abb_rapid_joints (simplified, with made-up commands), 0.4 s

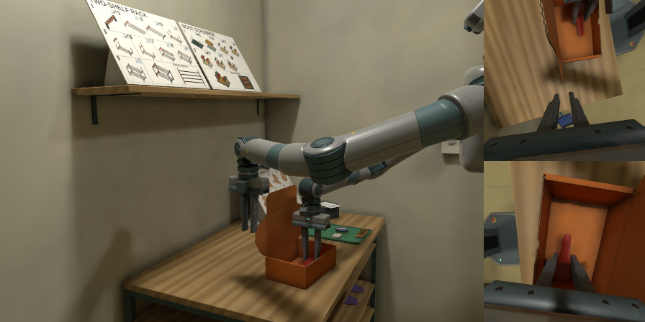R joints 55 5 -80 72 55 -85 -15, 592 46 866, -1 0 -100, 99 -16 -1, 33. L joints 67 31 -67 70 68 -93 -65, 728 275 1029, 0 0 -100, -99 17 0, 24. Torso joints 904. Base. Camera 188 1375 1412, 45 -88 -13, -89 -45 -2
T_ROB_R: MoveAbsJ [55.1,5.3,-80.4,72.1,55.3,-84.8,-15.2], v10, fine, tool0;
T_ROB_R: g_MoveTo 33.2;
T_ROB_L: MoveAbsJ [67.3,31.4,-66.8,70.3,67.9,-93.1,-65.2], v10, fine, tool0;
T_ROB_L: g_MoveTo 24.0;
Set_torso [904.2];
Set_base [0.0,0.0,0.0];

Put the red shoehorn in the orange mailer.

T_ROB_R: MoveAbsJ [53.3,4.5,-81.0,68.7,53.7,-81.6,-16.8], v80, fine, tool0;
T_ROB_R: g_MoveTo 27.3;
T_ROB_L: MoveAbsJ [67.3,31.4,-66.8,70.2,68.0,-93.1,-65.3], v10, fine, tool0;
